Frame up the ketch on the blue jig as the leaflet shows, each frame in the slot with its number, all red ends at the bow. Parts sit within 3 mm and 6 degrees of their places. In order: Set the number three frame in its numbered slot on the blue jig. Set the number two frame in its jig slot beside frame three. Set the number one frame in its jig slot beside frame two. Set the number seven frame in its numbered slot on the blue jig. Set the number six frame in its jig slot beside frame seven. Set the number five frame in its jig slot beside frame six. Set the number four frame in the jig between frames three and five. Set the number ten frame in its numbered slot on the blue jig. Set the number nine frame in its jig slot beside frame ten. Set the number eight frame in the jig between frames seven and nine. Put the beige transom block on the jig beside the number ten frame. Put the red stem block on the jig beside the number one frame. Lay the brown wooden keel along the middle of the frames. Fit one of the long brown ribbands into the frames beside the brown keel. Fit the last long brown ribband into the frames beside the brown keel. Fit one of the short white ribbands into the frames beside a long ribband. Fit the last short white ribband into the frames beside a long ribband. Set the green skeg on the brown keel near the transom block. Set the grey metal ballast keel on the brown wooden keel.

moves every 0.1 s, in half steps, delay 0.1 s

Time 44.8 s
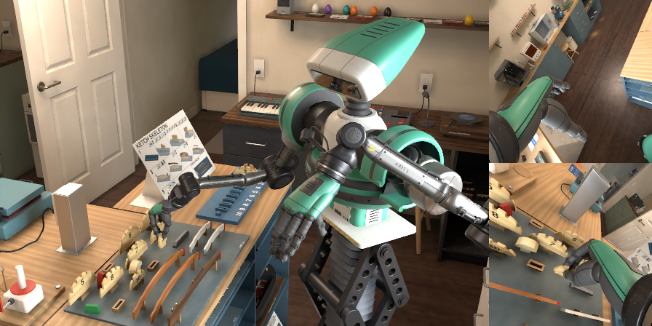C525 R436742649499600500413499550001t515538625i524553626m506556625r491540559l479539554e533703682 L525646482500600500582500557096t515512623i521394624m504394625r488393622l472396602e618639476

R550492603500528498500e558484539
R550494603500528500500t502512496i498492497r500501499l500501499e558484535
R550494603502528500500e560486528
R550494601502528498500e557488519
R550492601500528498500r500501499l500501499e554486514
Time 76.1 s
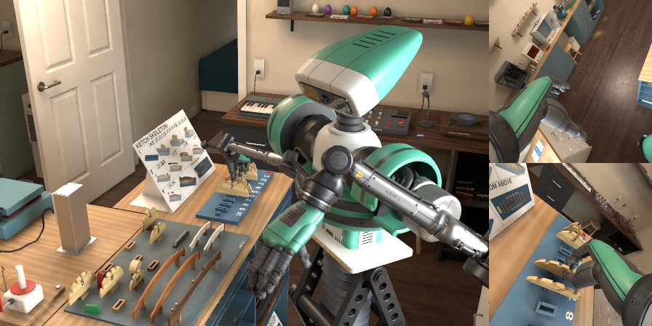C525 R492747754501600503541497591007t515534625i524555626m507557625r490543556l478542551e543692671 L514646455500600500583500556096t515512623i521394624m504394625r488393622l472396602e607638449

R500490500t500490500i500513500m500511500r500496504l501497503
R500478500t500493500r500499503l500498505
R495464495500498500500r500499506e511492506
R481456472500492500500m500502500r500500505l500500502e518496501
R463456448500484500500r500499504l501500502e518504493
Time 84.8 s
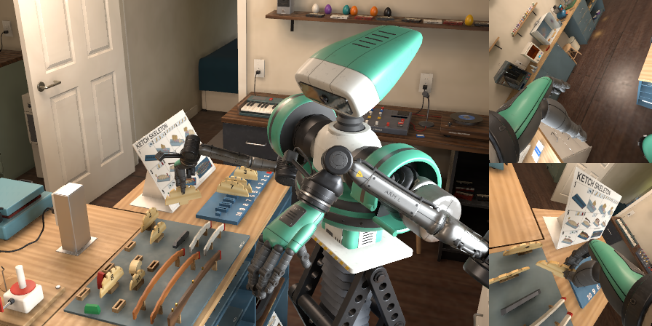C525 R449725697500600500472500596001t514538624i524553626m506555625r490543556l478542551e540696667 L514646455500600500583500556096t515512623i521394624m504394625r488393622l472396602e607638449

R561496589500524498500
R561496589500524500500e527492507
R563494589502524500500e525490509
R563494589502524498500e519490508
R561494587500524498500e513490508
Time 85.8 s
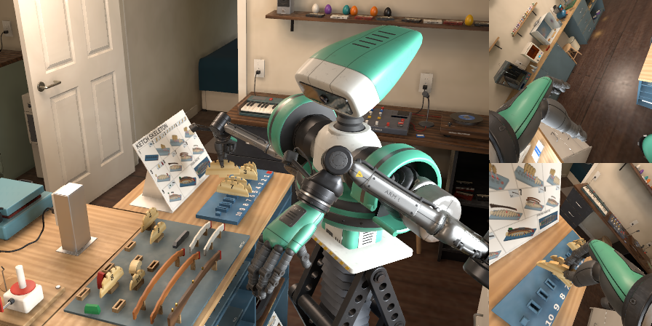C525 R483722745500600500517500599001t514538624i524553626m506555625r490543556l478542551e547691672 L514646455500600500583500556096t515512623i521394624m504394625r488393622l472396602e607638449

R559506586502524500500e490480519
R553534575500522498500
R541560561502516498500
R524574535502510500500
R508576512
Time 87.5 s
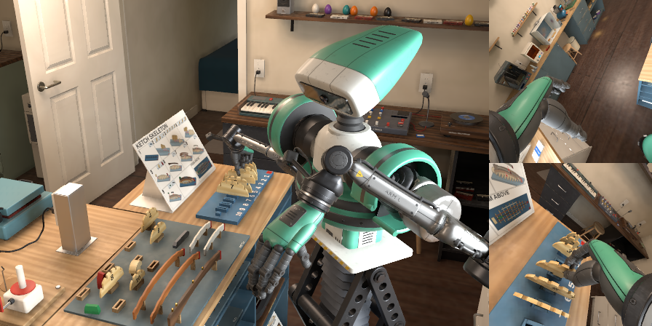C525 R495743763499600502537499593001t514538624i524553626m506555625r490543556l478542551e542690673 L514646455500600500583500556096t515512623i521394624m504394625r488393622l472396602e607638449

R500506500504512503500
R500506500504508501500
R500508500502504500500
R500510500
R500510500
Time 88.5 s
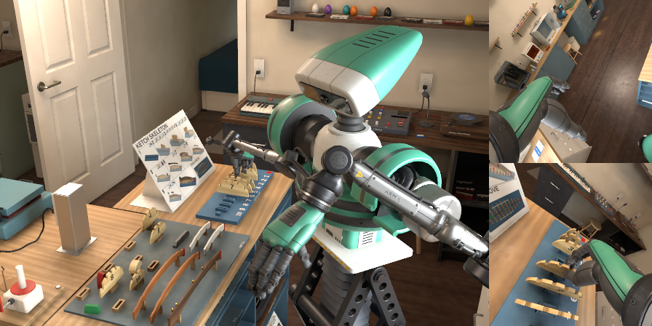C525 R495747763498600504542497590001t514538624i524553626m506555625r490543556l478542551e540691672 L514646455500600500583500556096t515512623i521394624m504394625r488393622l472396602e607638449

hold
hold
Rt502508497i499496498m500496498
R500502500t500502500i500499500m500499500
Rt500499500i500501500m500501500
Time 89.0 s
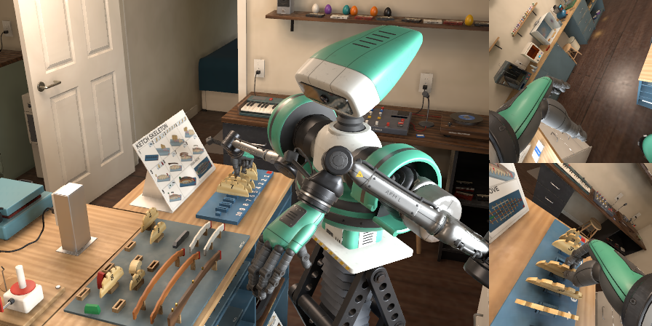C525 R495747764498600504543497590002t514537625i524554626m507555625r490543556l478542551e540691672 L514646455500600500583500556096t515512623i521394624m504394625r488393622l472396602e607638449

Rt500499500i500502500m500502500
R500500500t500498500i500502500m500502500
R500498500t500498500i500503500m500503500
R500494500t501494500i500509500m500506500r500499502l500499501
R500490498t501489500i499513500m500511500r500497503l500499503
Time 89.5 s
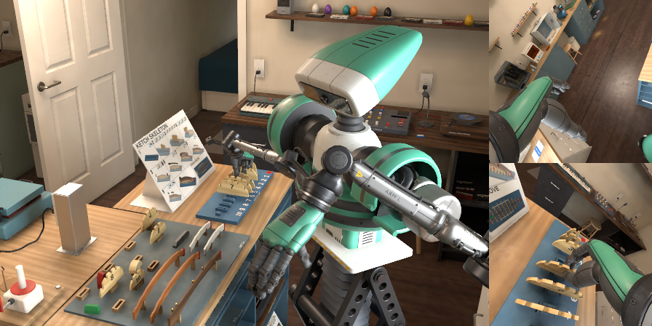C525 R495747764498600504543497590010t514533625i524558626m507560625r490542556l478541551e540691672 L514646455500600500583500556096t515512623i521394624m504394625r488393622l472396602e607638449

R500476498t501492500r500498506l500499503
R495464495500496500500r500499504l501499506
R479456482500486500500r500500503e522498502
R462456466502476500500r500500502l501499504e525502497
R446472453502468500500r500500502e522508490
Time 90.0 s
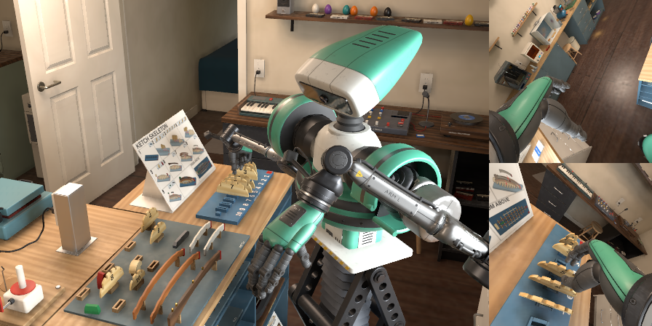C525 R491738759498600505534496594028t515525625i523569626m507569625r490540563l479540558e544691672 L514646455500600500583500556096t515512623i521394624m504394625r488393622l472396602e607639449

R439486446502464500500i500499500r500500502
R435498443502462500500r500500502l500500501
R435500445502462500500r500500502
R435504445502462500500
R435504443502460500500
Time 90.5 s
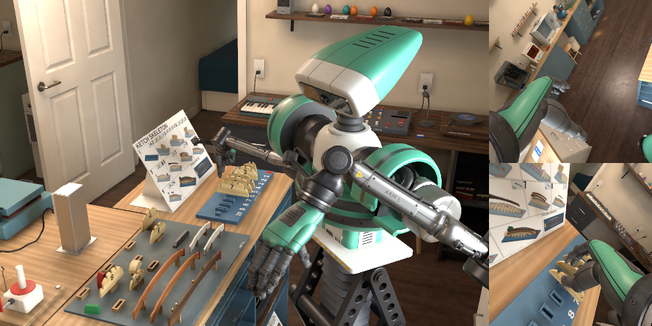C525 R474737745496600506499494600028t515525625i523568626m507569625r490540566l479539560e547694669 L514646455500600500583500556096t515512623i521394624m504394625r488393622l472396602e607639449

R437502443502460502500e506500499
R437502443502462502500e504496503
R437502445502462500500
R437502445502462500500
R435502445502462500500
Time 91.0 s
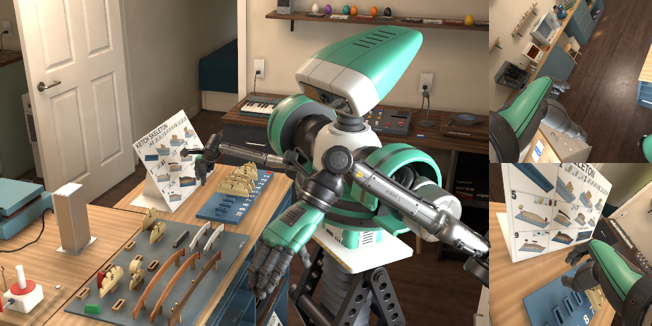C525 R457738729494600506464492593028t515525625i523568626m507569625r490540566l479539560e547694669 L514646455500600500583500556096t515512623i521394624m504394625r488393622l472396602e607638449

R435500445502462502500
R435500445502462502500
R437502443502462500500e483490513
R437502443502462500500e479486516
R437502445502462500500
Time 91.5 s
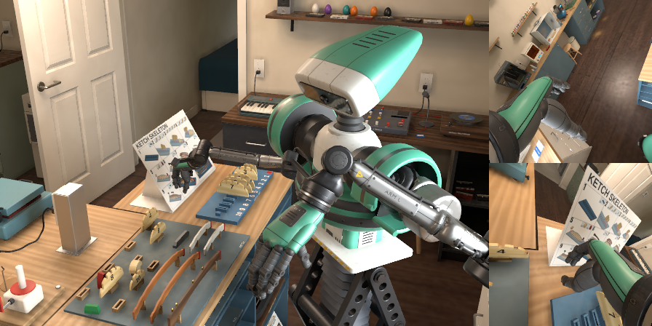C525 R439738714491599506434490574028t515525625i523568626m507569625r490540566l479539560e542692671 L514646455500600500583500556096t515512623i521394624m504394625r488393622l472396602e607638449

R435500445502462502500
R435500445502462502500
R437502445502462500500
R439504446502462500500
R446508451502466500500
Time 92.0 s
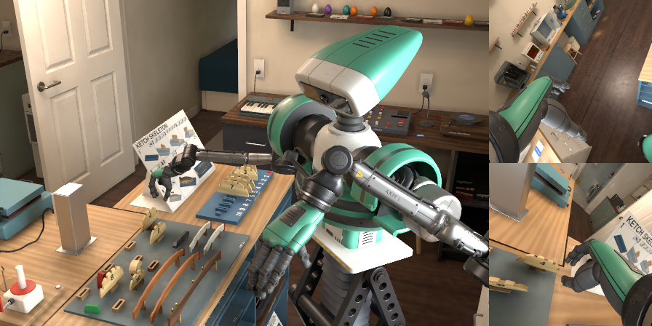C525 R422739699489599505412488546028t515525625i523568626m507569625r490540566l479539560e533689674 L514646455500600500583500556096t515512623i521394624m504394625r488393622l472396602e607638449

R456510461500474500500
R474512477500484502500
R490514490
R498510498
R502506500500500500500
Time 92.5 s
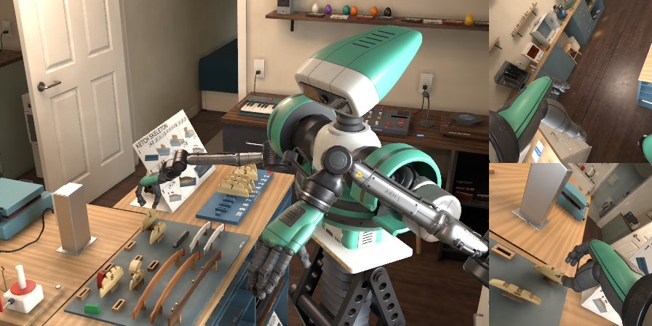C525 R415742693488599504407487534028t515525625i523568626m507569625r490540566l479539560e527688674 L514646455500600500583500556096t515512623i521394624m504394625r488393622l472396602e607638449

hold
hold
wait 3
R500508500t500506500i500493500m500495500
R498520500500498498500
R498528500t500506500i500492499m500495500
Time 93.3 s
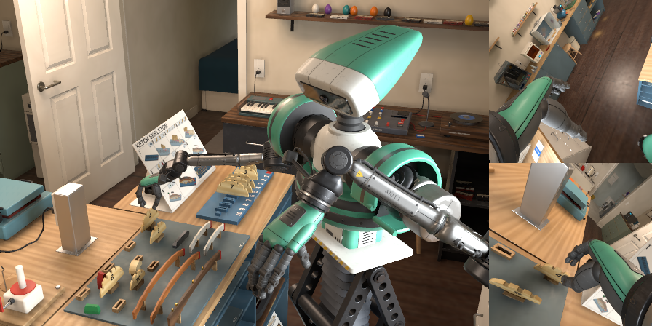C525 R415744693488599504406488533022t515528625i523564626m507566626r490540566l479539560e527688674 L514646455500600500583500556096t515512623i521394624m504394625r488393622l472396602e607638449

R498530500500500500500t500506500i500492499m500494500
R500528500t500505500m500494500
R500518500t500506500i500495500m500494500
R500508498t500506500i500495500m500494500
Rt500504500i500496500m500494500
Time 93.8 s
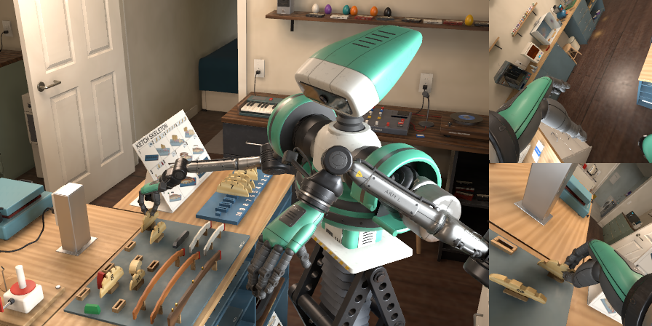C525 R415750693489599504406488533005t515536625i524555626m507557626r490540566l479539560e526689672 L514646455500600500583500556096t515512623i521394624m504394625r488393622l472396602e607638449

Rt500500499i500500499m500494499
Rt501508497i499496498m499498498l500500499
Rt501513496i499495498m499498498r500501498l500500498
Rt501516495i499493498m499497498r500500497l501500497
Rm500495498r500500497
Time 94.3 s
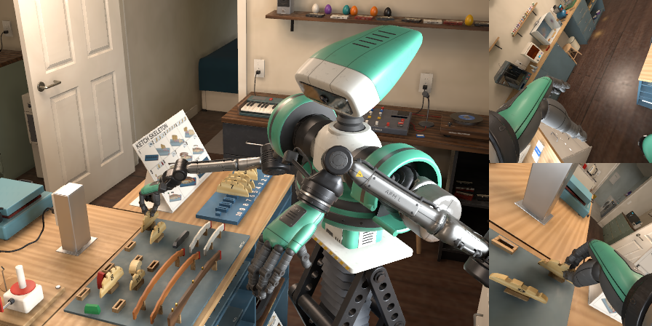C525 R415751693489599504406488533002t515538625i524554626m506555625r490540565l479539558e526690672 L514646455500600500583500556096t515512623i521394624m504394625r488393622l472396602e607638449

R500498500t501513496i498492497m500494497r500500497l501501497
R500486500r500500497
R502474502r500500497l500500498e506488513
R508468510500504500500r500500497l500500498
R519468518500510500500
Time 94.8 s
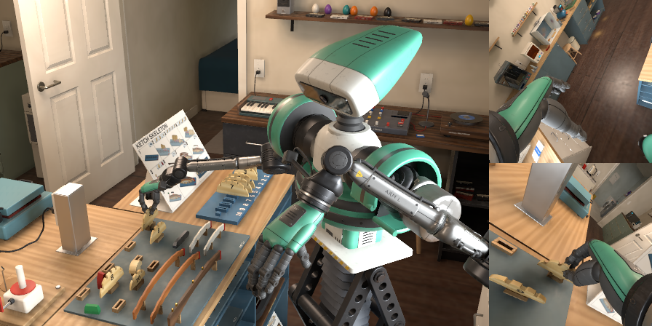C525 R415747693489599504406488533001t515538625i524554626m507555625r490540560l479540554e527688674 L514646455500600500583500556096t515512623i521394624m504394625r488393622l472396602e607638449

R536470533500520500500r500501497l500501498
R554476549500530500500
R566480561500536500500
R569480566500538500500t502514495r499501499l500501499
R571482566500538498500
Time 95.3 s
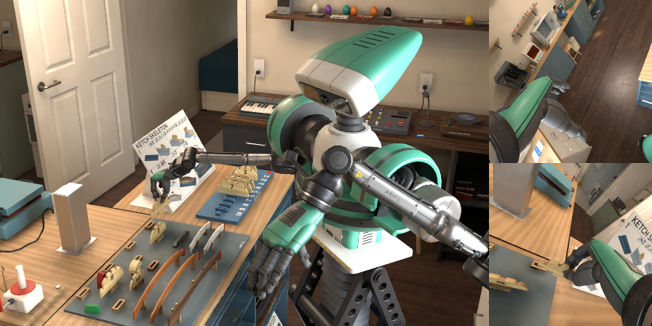C525 R428740706490599506417488555001t515538625i524554626m507555625r490541557l479541552e538690673 L514646455500600500583500556096t515512623i521394624m504394625r488393622l472396602e607639449

R571482566500538498500
R571482566500538498500r500502499e534502494
R571484566502538498500e529500495
R569482566502538500500e523502494
R571484566500540500500e519502495
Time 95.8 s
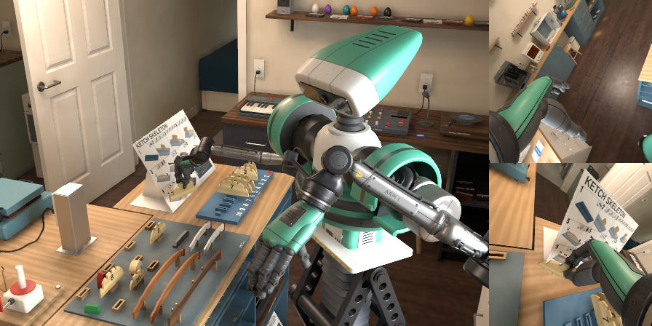C525 R447735724493599510442488580001t515538625i524554626m507555625r490543556l478542551e547691671 L514646455500600500583500556096t515512623i521394624m504394625r488393622l472396602e607638449

R571484566500540498500
R569482566500538498500
R569482564500538500500
R569482564500538500500
R569482566502538498500e500492508
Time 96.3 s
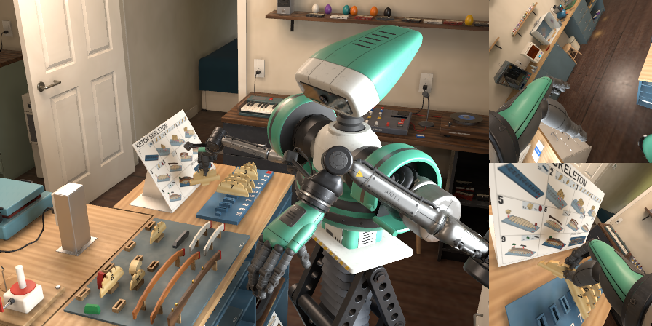C525 R467730742496599511474488596001t515538625i524554626m507555625r490543556l478542551e550692671 L514646455500600500583500556096t515512623i521394624m504394625r488393622l472396602e607638449

R569482566502538498500e498488512
R569480566500538498500e493488513
R569482566500538500500e489486514
R569484566502540500500
R569492564502538498500
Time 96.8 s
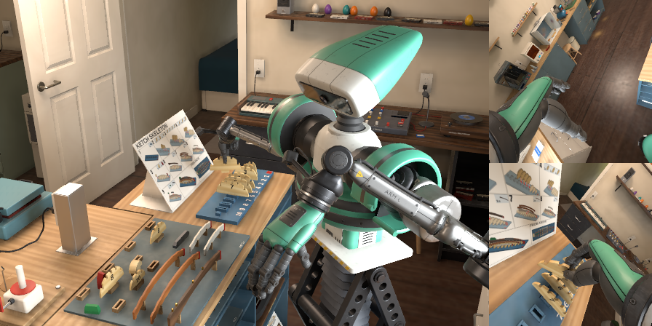C525 R486726760501599512510488599001t515538625i524554626m507555625r490543556l478542551e548688674 L514646455500600500583500556096t515512623i521394624m504394625r488393622l472396602e607638449

R560518558500534498500
R550548548500528498500
R529568530502516500500
R510578512502506500500t503513495
R500560500
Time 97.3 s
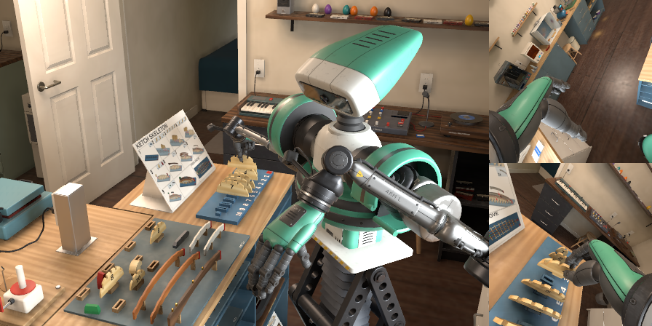C525 R499736772504599512533487593001t515538625i524554626m507555625r490543556l478542551e542688675 L514646455500600500583500556096t515512623i521394624m504394625r488393622l472396602e607638449

R498534498
R500516498
R500508500
hold
hold
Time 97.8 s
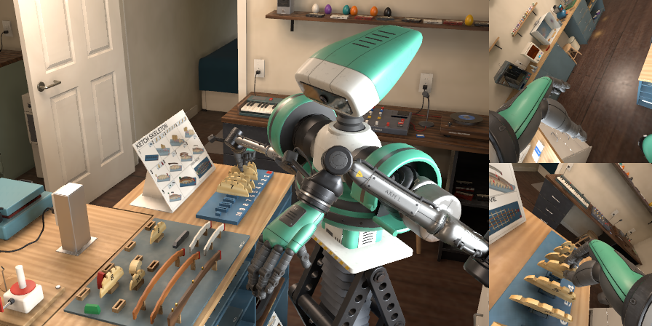C525 R499743772504599512533487593001t515538624i524554626m507555625r490543556l478542551e540688675 L514646455500600500583500556096t515512623i521394624m504394625r488393622l472396602e607638449

hold
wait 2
R500500500498502500500
R502502500496506501500
R502504500495508503500
R500504500495508503500
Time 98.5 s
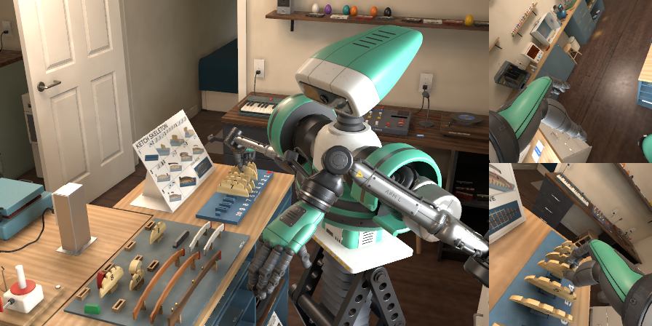C525 R499744772504599510536489593001t515538624i524554626m507555625r490543556l478542551e539688675 L514646455500600500583500556096t515512623i521394624m504394625r488393622l472396602e607638449

R500504500496506501500
R500506500
R500510500
R500510500
R500510500
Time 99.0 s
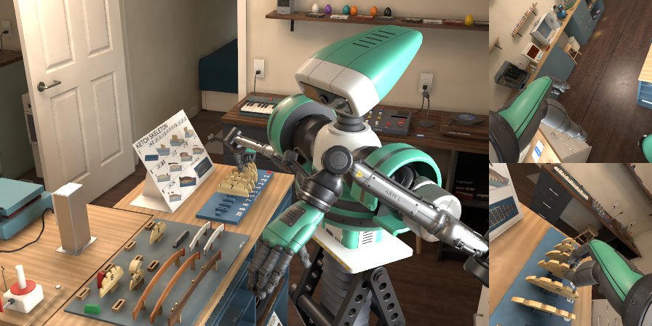C525 R499746772503600508539491592001t515538624i524554626m507555625r490543556l478542551e537687676 L514646455500600500583500556096t515512623i521394624m504394625r488393622l472396602e607638449

R500512500
R500510500
R500506500
hold
hold
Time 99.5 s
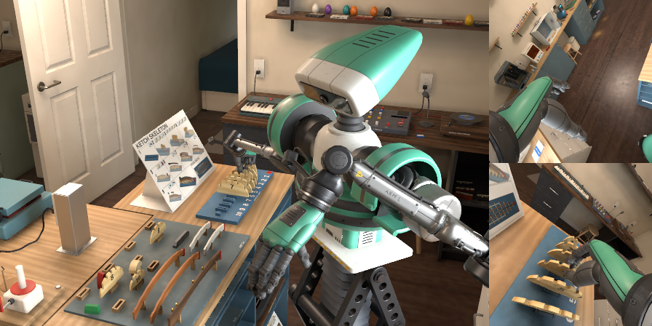C525 R499748772503600508539491592001t515538624i524554626m507555625r490543556l478542551e536687676 L514646455500600500583500556096t515512623i521394624m504394625r488393622l472396602e607638449

R500500500t502509497i499495498m499496498
Rt500502500i500499500m500499500
R500498500t500499500i500501500m500501500
Rt500499500i500502500m500502500
R500498500t500499500i500502500m500502500
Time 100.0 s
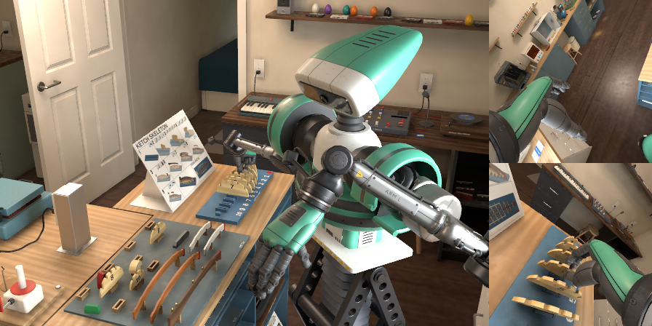C525 R499748772503600508539491592005t515536625i524555626m507556625r490543556l478542551e536687676 L514646455500600500583500556096t515512623i521394624m504394625r488393622l472396602e607638449

Rt500498500i500503500m500503500
R500494500t500494500i500508500m500506500r500499502l500499501
R500490500t500489500i499512500m500511500r500497503l500500503
R500478500t500492500r500499505l500499504
R498464498r500499503
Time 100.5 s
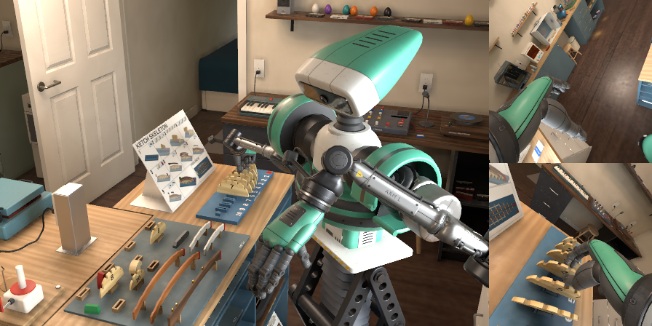C525 R499745772503600508539491592025t515526625i524567626m507567625r490541559l478541554e537687676 L514646455500600500583500556096t515512623i521394624m504394625r488393622l472396602e607638449

R493456484500496500500r500500502l501497504e529500499
R486456467500490500500r500498504l501498503
R472472442500484500500l501499503
R460490419498478500500
R453500406496474499500r500500502
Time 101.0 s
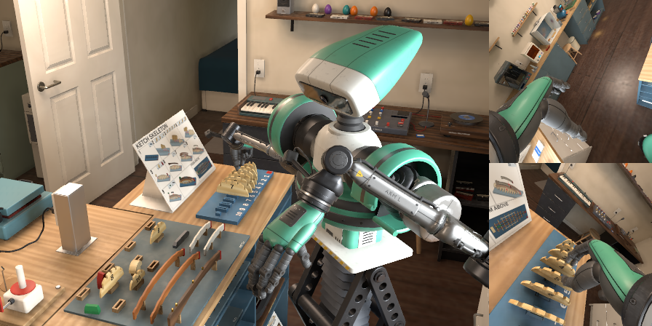C525 R493737760502600509528491595028t515525625i524568626m507568626r490539564l479539559e546691672 L514646455500600500583500556096t515512623i521394624m504394625r488393622l472396602e607638449

R451504401496472499500r500501501l500500501
R451506401498470500500r500501501e532520469
R451506403498470500500e529516475
R451506403496472499500e522514478
R451506401496472499500e516514479
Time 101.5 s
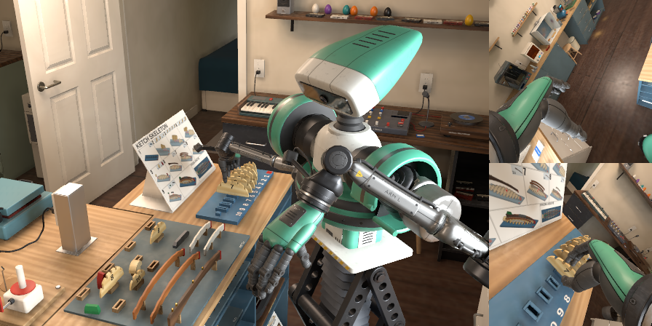C525 R480738734501600507503493600028t515525625i524568626m507568626r490540566l479539560e554697664 L514646455500600500583500556096t515512623i521394624m504394625r488393622l472396602e607639449

R449506401498472500500e512510480
R449506401498472500500e507510483
R449506401496472499500e503508486
R451506403496472499500e500508488
R451504403498472500500e496508491
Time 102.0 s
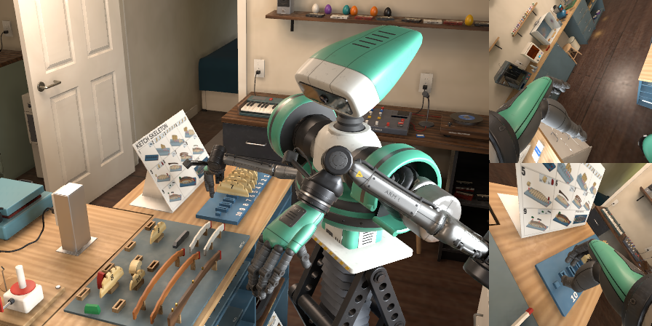C525 R468740709500600506479494598028t515525625i524568626m507568626r490540566l479539560e556699660 L514646455500600500583500556096t515512623i521394624m504394625r488393622l472396602e607638449

R451506403498472500500e491508492
R451506403496472499500e487508495
R451502403496472499500
R453504402498472500500
R451504401498472500500
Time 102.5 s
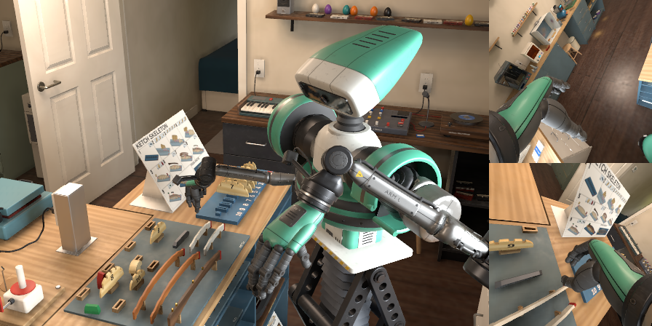C525 R454741680500600505452496588028t515525625i524568626m507568626r490540566l479539560e552702657 L514646455500600500583500556096t515512623i521394624m504394625r488393622l472396602e607638449

R451506403496472499500
R451504403496472499500e464506499
R453504404498472500500
R453504404498472500500
R451506403496472499500
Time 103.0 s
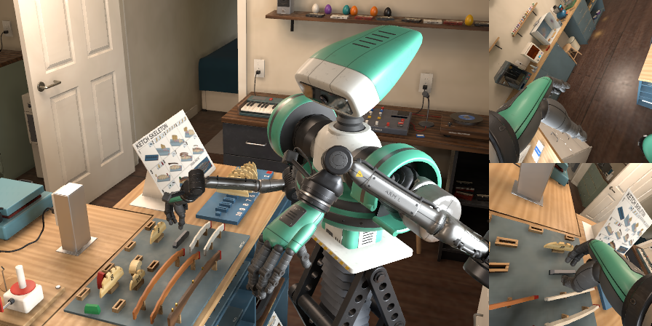C525 R441742654500600503431498572028t515525625i524568626m507568626r490540566l479539560e541704656 L514646455500600500583500556096t515512623i521394624m504394625r488393622l472396602e607638449

R451504403496472499500
R451504403498472500500
R453504402498472500500
R453504402498472500500e445504477
R453504404498472502500
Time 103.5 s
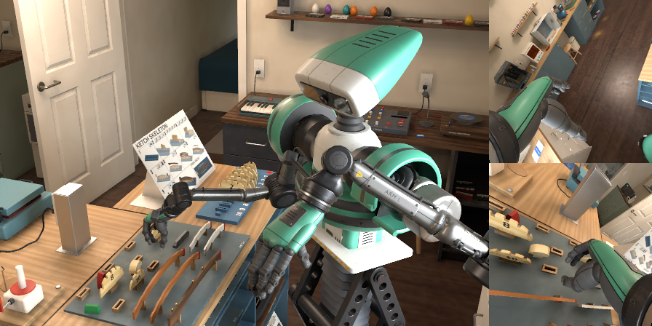C525 R428744627500600501415500552028t515525625i524568626m507568626r490540566l479539560e526707649 L514646455500600500583500556096t515512623i521394624m504394625r488393622l472396602e607638449

R454504410498474502500
R459504417496476499500
R468508433496482499500
R478510453498488500500
R490514478
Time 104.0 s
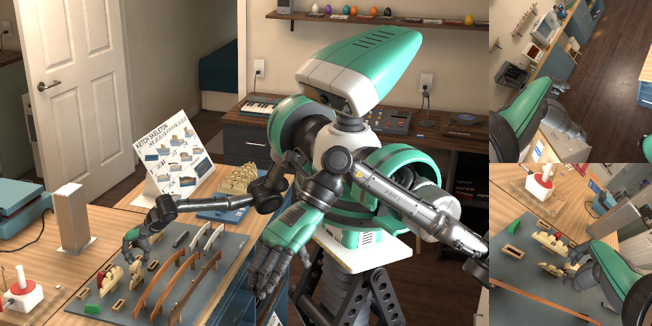C525 R418746607501600500406501535028t515525625i524568626m507568626r490540566l479539560e515707641 L514646455500600500583500556096t515512623i521394624m504394625r488393622l472396602e607638449

R497516495
R500512500498498502500
hold
R500500502500500500500
R500500500
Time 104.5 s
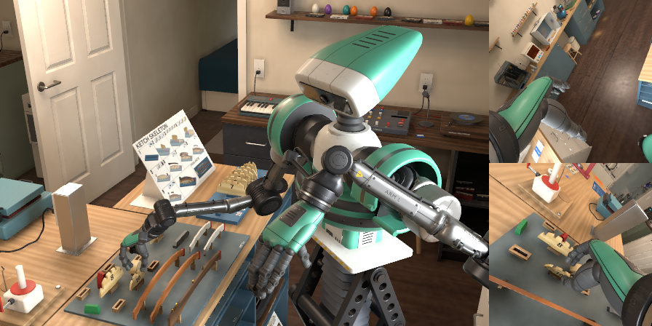C525 R418748607500600499406501534028t515525625i524568626m507568626r490540566l479539560e515707641 L514646455500600500583500556096t515512623i521394624m504394625r488393622l472396602e607638449

hold
hold
hold
R502510500t500507500i500494500m500494500
R502520500502498500500
R502526498t500506500i500493500m500494500
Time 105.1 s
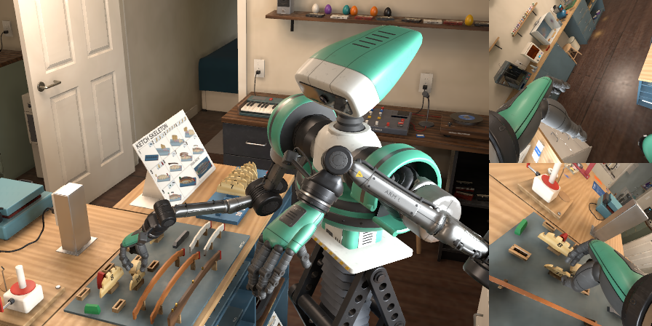C525 R418750606501600500406501534021t515529625i524565626m507565626r490540566l479539560e516707640 L514646455500600500583500556096t515512623i521394624m504394625r488393622l472396602e607638449

R500528500t500506500i500493500m500494500
R500526500t500506500i500493500m500494500
R500518500t500506499i500493499m500494499
Rt500506499i500493499m500494499
R500502500t500501500i500498500m500495500
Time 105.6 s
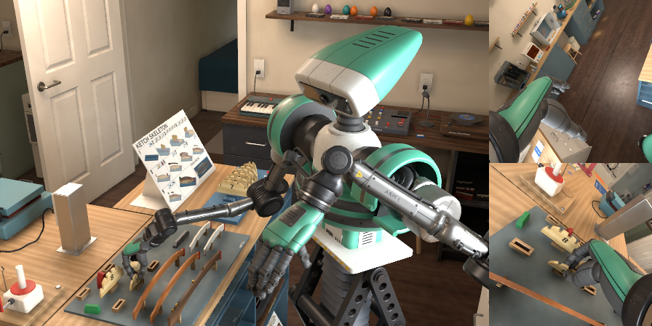C525 R418756606500600500406500533003t515537625i524555626m507556625r490540566l479539560e516708640 L514646455500600500583500556096t515512623i521394624m504394625r488393622l472396602e607638449

Rt500503499i499498499m500499500
Rt501509497i499497498m499499498r500500499l500501499
Rt501513495i499495497m499497497r500500497l501500497
Ri499494498l501501497
Rm500495498r500500497
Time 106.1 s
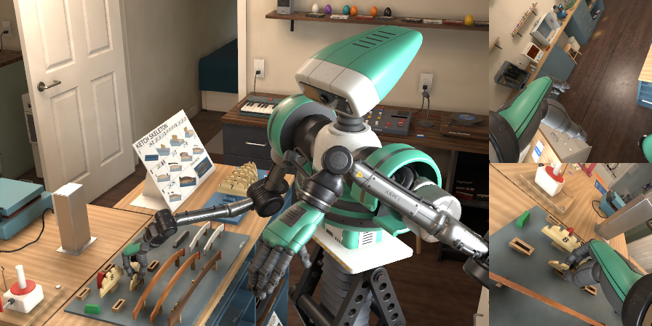C525 R418756606500600500406500533002t515538624i524555625m506556625r490540564l479539558e516708640 L514646455500600500583500556096t515512623i521394624m504394625r488393622l472396602e607638449

R500498500r500500497l501500498
R500486500l500500498
R502474500500502500500r500500497l500500498
R504470509500504500500
R512472521500508500500r500501497l500501498
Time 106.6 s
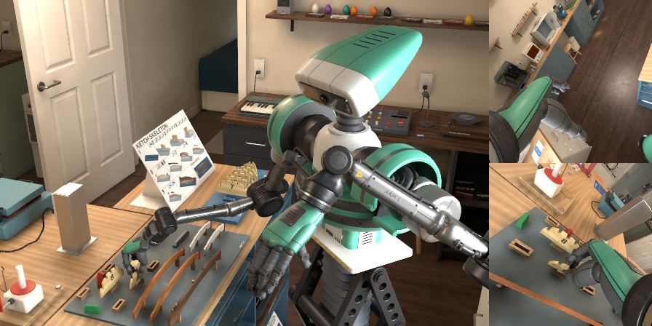C525 R418753607500600500406500534001t515539624i524555626m507556625r490540560l479540554e516708640 L514646455500600500583500556096t515512623i521394624m504394625r488393622l472396602e607638449

R522478543500516500500
R533484561500524500500e529498528
R542490579500532500500t502510497r499501499l500501498
R546492588500536500500
R550494591500536498500
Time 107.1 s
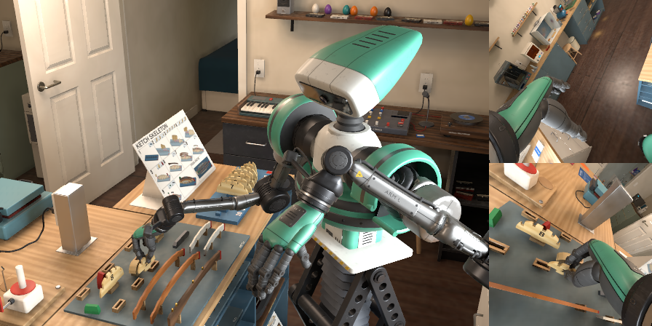C525 R426748622500600500415500553001t515538624i524555626m507556625r490541557l478541552e526708647 L514646455500600500583500556096t515512623i521394624m504394625r488393622l472396602e607638449

R550494591500536498500r500501499
R550494591502538500500
R550494591502538500500
R550494591500538498500e538494515
R548496590500536498500
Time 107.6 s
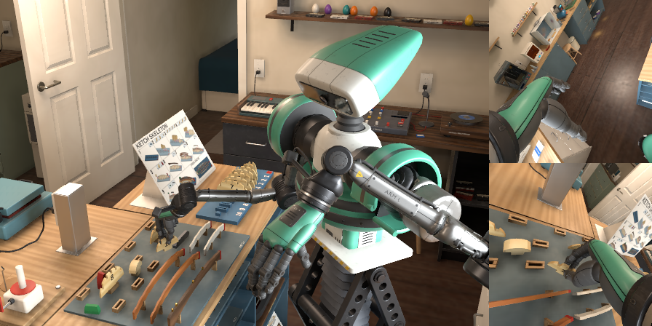C525 R440746646500600500438500578001t515538624i524555626m507556625r490542556l478542551e538707651 L514646455500600500583500556096t515512623i521394624m504394625r488393622l472396602e607638449

R548494590502536498500
R550494591502536500500
R550494591500538500500
R550494589500538498500
R548494588500536498500e517494507
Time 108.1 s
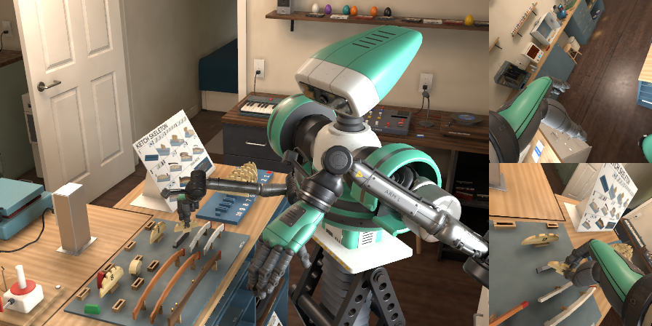C525 R453745671500600500468500595001t515538624i524555626m507556625r490542556l478542551e547706652 L514646455500600500583500556096t515512623i521394624m504394625r488393622l472396602e607638449

R548496590502536500500e517492509
R548494590502538500500
R550494591500538498500
R550494591500536498500
R548494588502536500500
